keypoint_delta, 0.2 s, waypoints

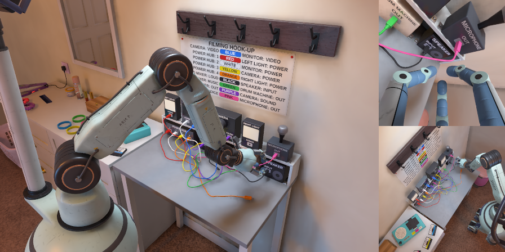R 254 723 905, 70 57 43, 69 -40 -60, 21, tips 0 -19 147, 16 9 147, -16 10 147. Base. Camera 863, -2 51 86, 100 4 0

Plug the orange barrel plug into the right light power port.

R481511513514504477511501463t500499499i500500500m500501500 B500500500
